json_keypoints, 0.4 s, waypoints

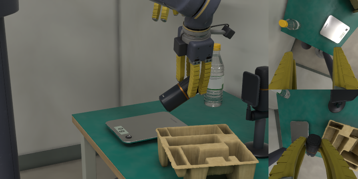R 726 -320 943, -6 36 -93, 46 -82 -34, 44. L 646 6 1061, 0 0 -100, -39 -92 0, 110. Camera 748 -1362 1270, -15 94 -31, 99 16 -1
{"right": {"points": [732.3, -363.0, 1054.7, 710.8, -294.0, 953.7, 740.3, -346.4, 931.9]}, "left": {"points": [646.0, 6.3, 1181.0, 620.5, -53.5, 1060.9, 671.6, 66.2, 1061.0]}}

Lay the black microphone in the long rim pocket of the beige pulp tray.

{"right": {"points": [762.4, -368.5, 1045.2, 749.9, -330.6, 929.3, 767.6, -377.6, 923.0]}}
